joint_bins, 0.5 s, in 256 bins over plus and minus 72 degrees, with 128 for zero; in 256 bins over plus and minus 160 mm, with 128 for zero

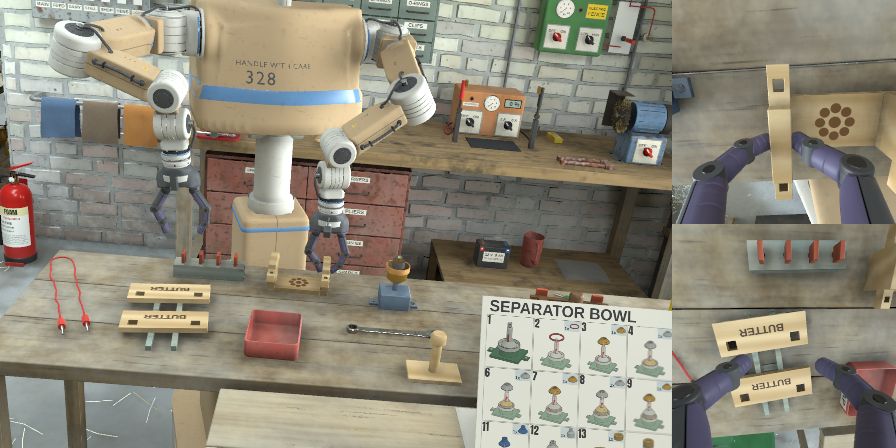R joints 90 46 -110 120 -67 -8 90, 310 -263 180, 0 10 -99, 32 94 10, 60, tips 0 -39 146, 0 37 147. L joints 77 -3 -123 87 -57 -12 -108, 299 76 60, 1 0 -100, -30 -95 -1, 13, tips 0 13 146, 0 -17 146. Torso joints 664. Base. Camera 1776 -400 812, -88 29 -38, 28 96 9

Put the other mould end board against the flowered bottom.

121 131 128 124 132 124 141 197 128 124 128 128 132 128 136 136 138 145 121 126 150 97 128 146 129 128 113 130 128 128 128 128
